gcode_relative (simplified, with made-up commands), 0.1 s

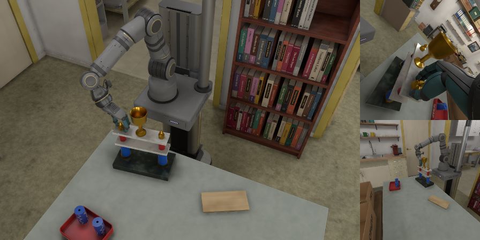R 412 0 1010, 0 0 -100, 16 99 0, 27, tips 13 19 104, 18 58 105, 4 60 105. Base. Camera 1100 560 1954, -63 -28 -73, -41 91 0

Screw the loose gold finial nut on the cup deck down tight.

G91 G1 X0.0 Y0.0 Z0.0 A0.1 B0.0 C9.5 S20.9
M100 (thumb) 0.0 1.1 0.0
M100 (index) -0.1 -1.3 0.0
M100 (middle) 0.0 -1.2 0.0
